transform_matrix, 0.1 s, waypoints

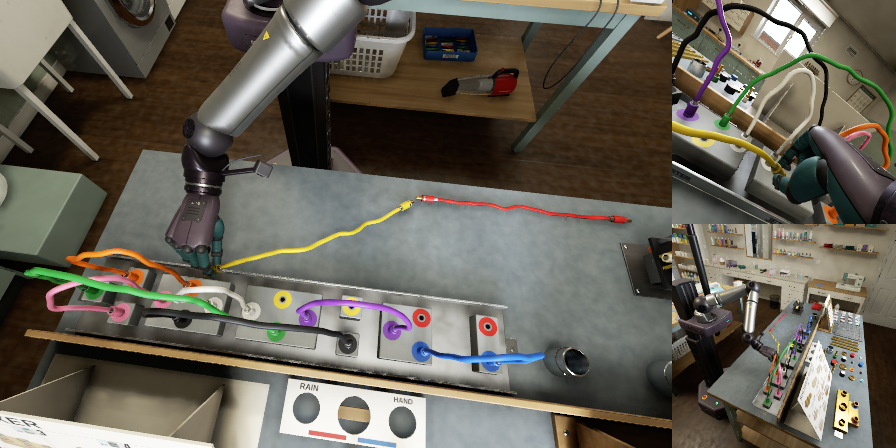R 618 -24 957, 43 2 -90, 90 -3 43, 2, tips 15 34 124, 16 58 125, 7 45 62, -10 43 55, -22 42 50. Base. Camera 751 219 1506, -41 -5 -91, -13 99 1
matrix: 0.018 0.902 0.432 0.618 0.999 -0.029 0.018 -0.024 0.029 0.431 -0.902 0.957; gripper: 0.002; thumb: 0.015 0.034 0.124; index: 0.016 0.058 0.125; middle: 0.007 0.045 0.062; ring: -0.010 0.043 0.055; little: -0.022 0.042 0.050
base: 0.000 0.000 0.000

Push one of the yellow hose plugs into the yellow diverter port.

matrix: 0.096 0.864 0.494 0.622 0.967 -0.199 0.161 -0.007 0.238 0.462 -0.854 0.957; gripper: 0.000; thumb: 0.018 0.051 0.118; index: 0.019 0.042 0.119; middle: 0.007 0.045 0.063; ring: -0.010 0.043 0.056; little: -0.021 0.041 0.051
